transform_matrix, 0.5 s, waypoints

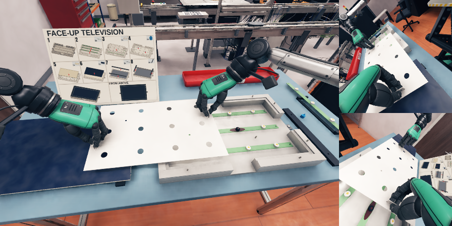R 478 -183 79, -1 0 -100, -1 100 0, 0, tips 15 41 124, 24 53 125, 6 53 125, -10 42 56, -22 41 51. L 394 175 77, 0 0 -100, -2 100 0, 0, tips 15 -40 124, 25 -52 126, 6 -52 125, -10 -43 56, -22 -42 51. Base. Head -6 40. Camera 132 -9 445, 69 -8 -72, -10 -99 1
right matrix: -1.000 -0.010 -0.006 0.478 -0.010 1.000 -0.001 -0.183 0.006 -0.001 -1.000 0.079; gripper: 0.000; thumb: 0.015 0.041 0.124; index: 0.024 0.053 0.125; middle: 0.006 0.053 0.125; ring: -0.010 0.042 0.056; little: -0.022 0.041 0.051
left matrix: -1.000 -0.018 -0.002 0.394 -0.018 1.000 -0.002 0.175 0.002 -0.002 -1.000 0.077; gripper: 0.000; thumb: 0.015 -0.040 0.124; index: 0.025 -0.052 0.126; middle: 0.006 -0.052 0.125; ring: -0.010 -0.043 0.056; little: -0.022 -0.042 0.051
base: 0.000 0.000 0.000
head: -0.106 0.694

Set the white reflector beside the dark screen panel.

right matrix: -1.000 -0.009 -0.004 0.475 -0.009 1.000 0.002 -0.058 0.004 0.003 -1.000 0.079; thumb: 0.016 0.055 0.118; index: 0.022 0.045 0.122; middle: 0.005 0.045 0.121; ring: -0.010 0.043 0.056; little: -0.021 0.041 0.051
left matrix: -1.000 -0.015 -0.006 0.391 -0.015 1.000 0.005 0.300 0.006 0.005 -1.000 0.078; thumb: 0.017 -0.055 0.119; index: 0.021 -0.041 0.122; middle: 0.005 -0.046 0.122; little: -0.021 -0.042 0.051
head: -0.104 0.691
